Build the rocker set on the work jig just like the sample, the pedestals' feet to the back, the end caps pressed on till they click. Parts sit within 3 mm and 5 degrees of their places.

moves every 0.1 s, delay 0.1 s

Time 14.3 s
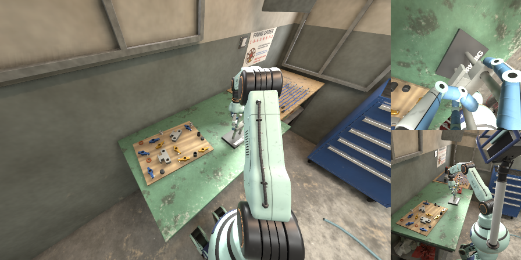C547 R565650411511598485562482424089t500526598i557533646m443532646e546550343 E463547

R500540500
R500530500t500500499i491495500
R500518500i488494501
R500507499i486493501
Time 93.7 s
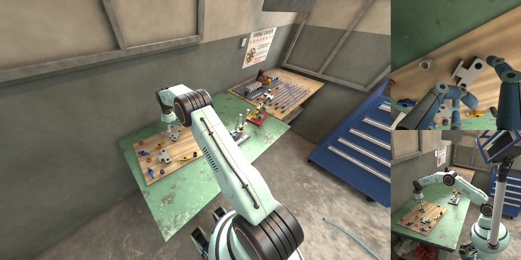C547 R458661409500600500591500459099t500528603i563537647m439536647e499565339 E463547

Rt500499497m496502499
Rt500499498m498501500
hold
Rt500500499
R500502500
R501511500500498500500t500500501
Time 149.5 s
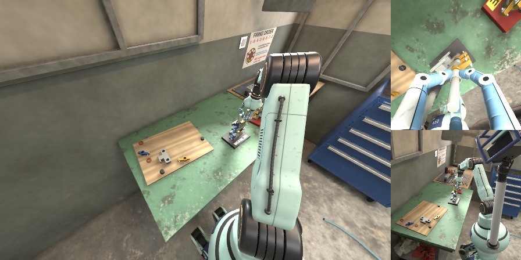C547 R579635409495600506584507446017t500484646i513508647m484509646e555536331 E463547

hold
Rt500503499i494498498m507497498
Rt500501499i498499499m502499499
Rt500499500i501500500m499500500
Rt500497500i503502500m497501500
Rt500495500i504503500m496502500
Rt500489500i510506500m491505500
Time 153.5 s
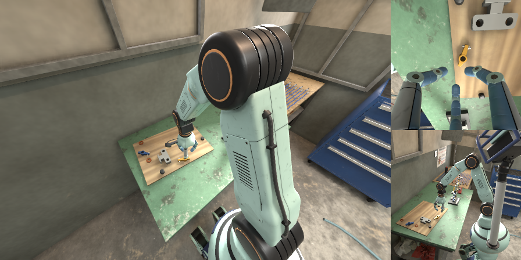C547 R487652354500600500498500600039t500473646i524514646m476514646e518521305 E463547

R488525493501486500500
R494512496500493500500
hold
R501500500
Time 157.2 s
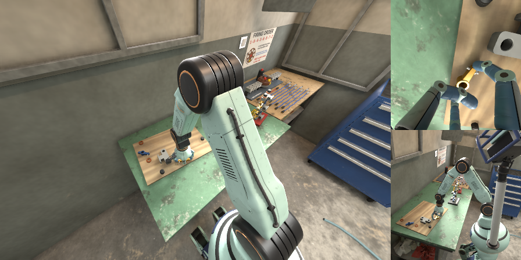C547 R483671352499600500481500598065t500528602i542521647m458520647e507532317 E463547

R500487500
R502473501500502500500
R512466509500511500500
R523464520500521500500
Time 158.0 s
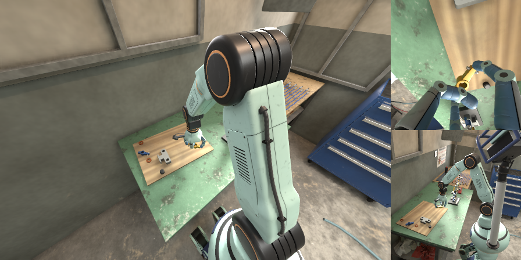C547 R499649365499600500530500595065t500528602i542520647m458521647e520523309 E463547

R540471535500538499500
R539472534500537500500
R540471535500537499500
R540471535500537499500
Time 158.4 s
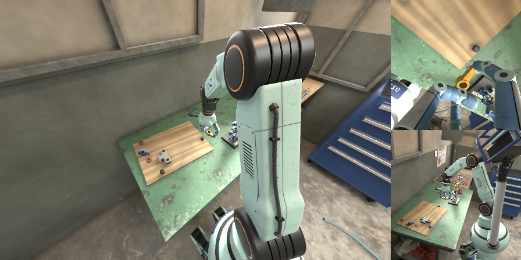C547 R517636380499600500577501564065t500528602i541520647m458521647e527522311 E463547

R539471535500537499500
R540472534500537499500
R541473533500537499500
R544474532500538499500
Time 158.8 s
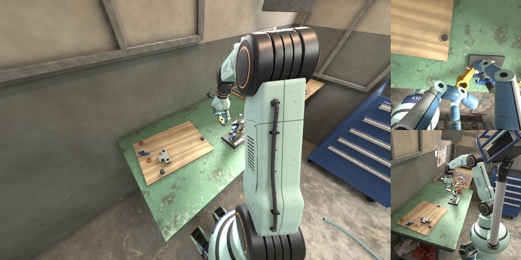C547 R537622397499600500600501504065t500528602i541520647m458521647e535525317 E463547

R547476529501539499500
R550478525501539499500
R552482521500539499500
R553485517500538500500
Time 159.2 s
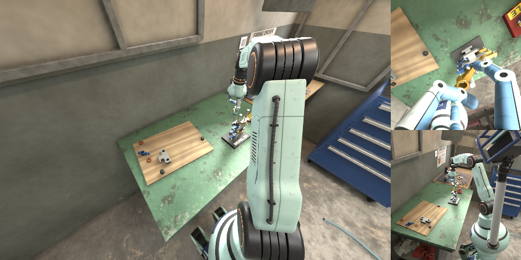C547 R556613407499600500589501454065t500528602i541520647m458521647e542528323 E463547

R547490512500532500500
R538493507500525499500
R520497504500514499500
R506499501
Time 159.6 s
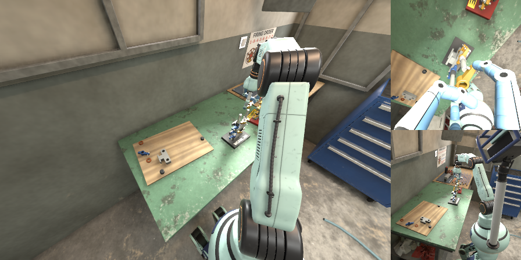C547 R575609412499600500560501420065t500528602i541520647m458521647e551534329 E463547

hold
hold
R503508503500500499500
R505517506500500498500
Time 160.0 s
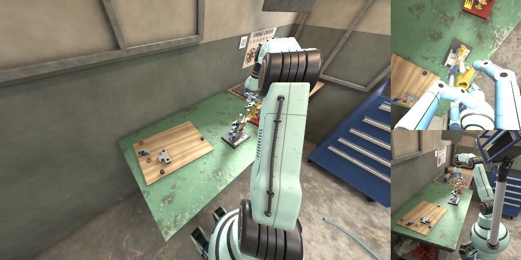C547 R576609412500600500559501419065t500528602i541520647m458521647e552534329 E463547

R504519505
R501514502
R500507500
hold
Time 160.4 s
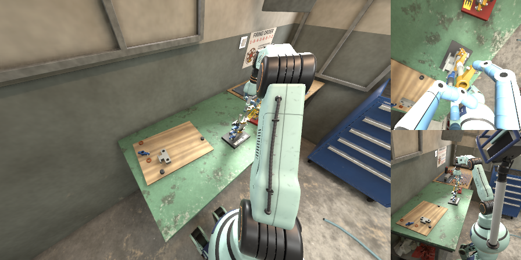C547 R577617414501600500559499419065t500528602i541520647m458521647e553537332 E463547

R500500500
hold
R500501500499500499500
R499508501495500496500
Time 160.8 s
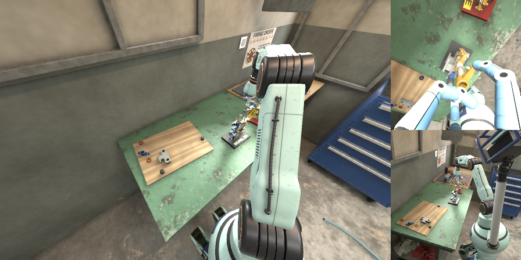C547 R577617414502600500559499419065t500528602i541520647m458521647e552537332 E463547

R499516502489500492500
R499519503482500487500
R498519503478500484500
R499520503480500485500
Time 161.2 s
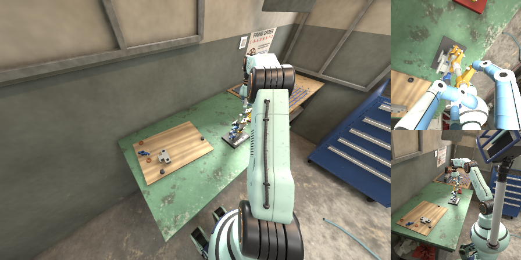C547 R577623414515597480557475422065t500528602i541520647m458521647e551546340 E463547

R499522502485500488500
R500520500492500493500
R500514500497500497500
R500507500
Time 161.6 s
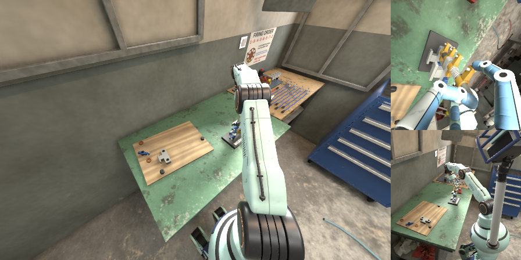C547 R577632414529588463551453428065t500528602i541520647m458521647e549565351 E463547

hold
Rt500500503
Rt500500504
Rt500499506i508504500m494504500
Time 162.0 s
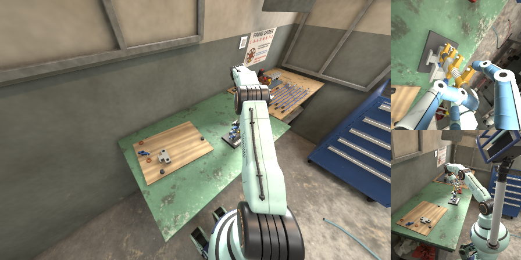C547 R577632414529588463551453428065t500529601i541520647m458521647e549566352 E463547

Rt500499506i513507500m489506500
Rt500498504i514508500m486507499
Rt500497502i508505499m493503499
R501502499i499499500m502499500
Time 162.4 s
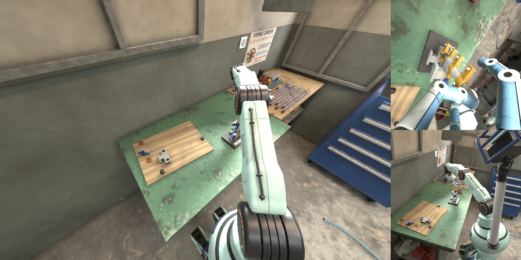C547 R577632414529588463551452428082t500529602i552526648m447527647e549567352 E463547

Rt500497502i495497500m506497500
Rt500499501i494497500
Rt500500496i496498500m503498500
Rt500501494
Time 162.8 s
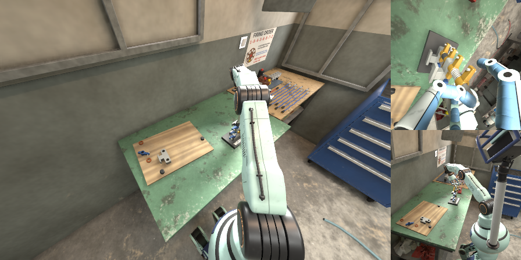C547 R577633414529588463551453428074t500526603i549524647m451525647e549566352 E463547

Rt500502493
Rt500501498i499501500m501501500
Rt500500499i500502500m501502500
Rt500499499i500503499
R499498502t500499499m501502499
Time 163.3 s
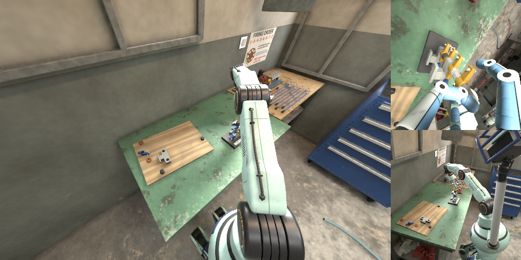C547 R577633414529588463551453428073t500527597i547525647m453526647e549566352 E463547

R494490509
R486483514500499500500i500501500
R470486509500492501500t500500501
R456495500501485501500
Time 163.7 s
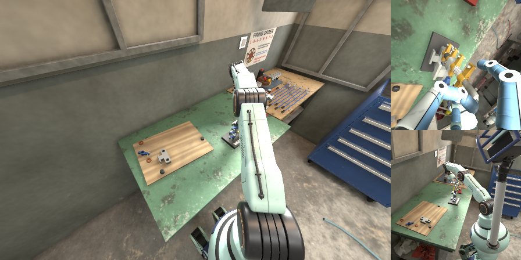C547 R574629418529588463551453428073t500526596i547527646m454527646e548572354 E463547

R446503489502480502500t500501501
R443510480502477503500t500501501
R442513476502475503500t500501502
R443513476501475503500t500501502
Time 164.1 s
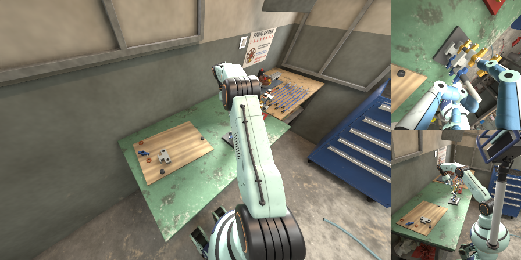C547 R552630414536590474571456445074t500527598i547527647m453527646e534554345 E463547

R443513476501475503500t500501502
R443514476501475503500t500501502
R444514477500475504500t500500503
R444514477500475504500t500500502
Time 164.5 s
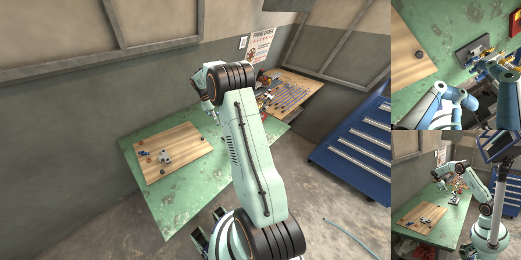C547 R527636404540591491588459476075t500528600i547527647m453527646e521542333 E463547

R443514477500475504500
R443514477499476504500
R444514477499476503500
R444514477499475503500
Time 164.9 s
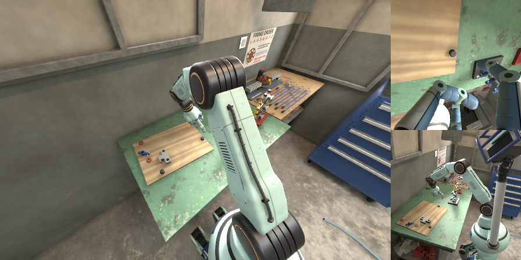C546 R501642394536593506592464512075t500528602i547527647m453527646e511537325 E463547

R443514478498474504500
R443514478498474504500
R443514477498475504500
R444514478498476503500
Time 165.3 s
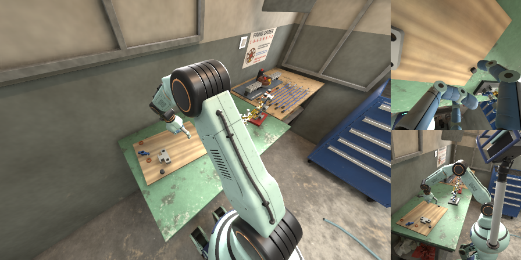C547 R476648384528595516582468547075t500528602i547527647m453527646e502538319 E463547

R443515478497475503500
R443515478497474503500
R443515478497474503500
R444514478497475502500
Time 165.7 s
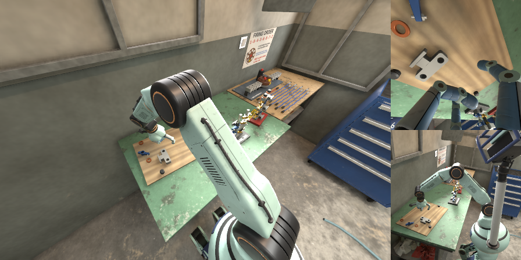C547 R450655375517596521559473576075t500528602i547527647m453527646e492542315 E463547

R445514479497476502500
R447514481497477502500
R458511485498482501500
R472507490498487501500
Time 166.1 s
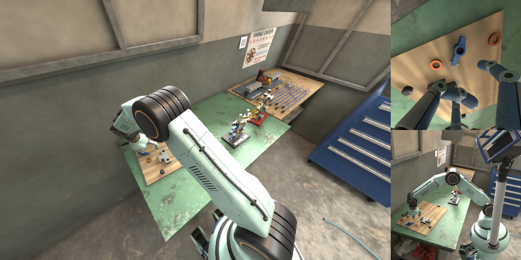C547 R425661365507597522527477593075t500528602i547527647m453527646e481550313 E463547

R486503495
hold
R500500500500500501500
hold
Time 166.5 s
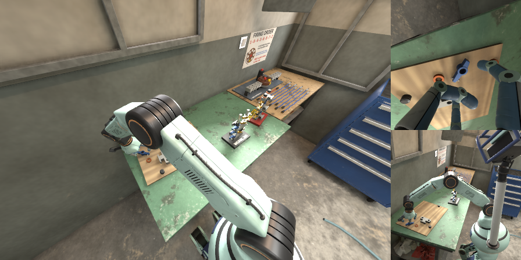C547 R418663362504598521516479596075t500528602i547527647m453527646e477554312 E463547

hold
Ri501501500m498501500
hold
hold
hold
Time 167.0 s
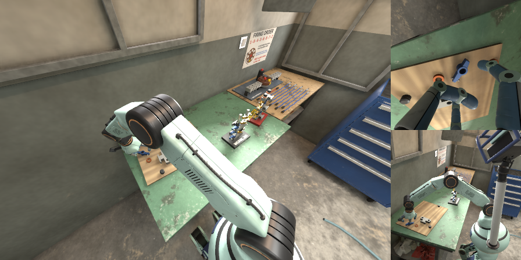C547 R418663362504598521516479596077t500528602i548528647m452528646e478554312 E463547

Ri501500500
hold
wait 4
R501510499500499500500
R502520498
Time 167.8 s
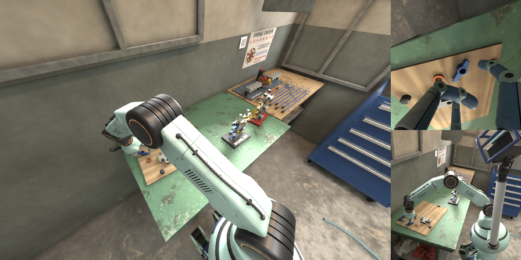C547 R418663362504598521516479596077t500528602i548528647m452528646e478554312 E463547

R502523498
R501519500
R501511500
hold
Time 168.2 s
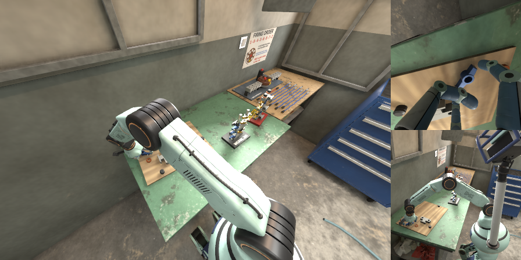C547 R418672362504598521515479597077t500528602i548528647m452528646e476558313 E463547

hold
hold
Ri491495500m509495500
Ri488493500m512493500
